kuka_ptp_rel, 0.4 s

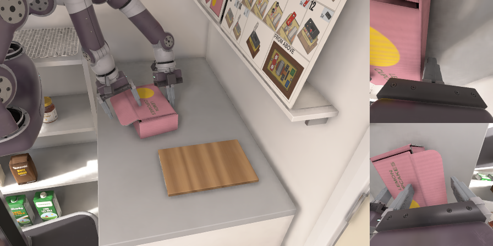R joints -39 33 23 110 -77 13 25, 384 7 74, 28 -6 -96, -96 0 -28, 94. L joints -10 68 0 73 35 40 -108, 560 21 40, 0 -38 -93, 100 0 0, 0. Torso joints 807. Base. Camera 223 -825 683, 33 71 -63, 92 -40 4

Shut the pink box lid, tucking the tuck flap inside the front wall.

R: PTP_REL {A1 -0.04, A2 -4.18, A3 10.25, A4 -7.25, A5 -11.13, A6 2.60, A7 10.78}
L: PTP_REL {A1 0.02, A2 0.15, A3 -0.06, A4 -0.18, A5 -0.07, A6 0.10, A7 0.08}
